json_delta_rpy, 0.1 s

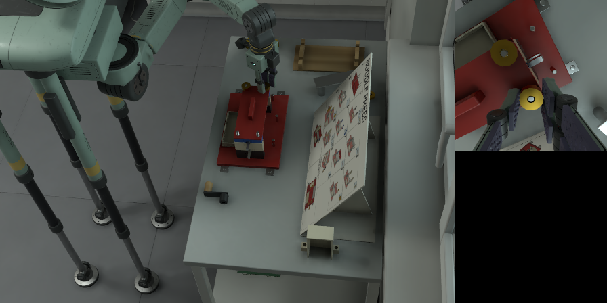R 602 93 133, 0 1 -100, 49 87 0, 24. Base. Camera 840 -1179 1560, -17 57 -80, 98 15 -11

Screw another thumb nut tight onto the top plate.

{"arm": {"grip": 0.13}}
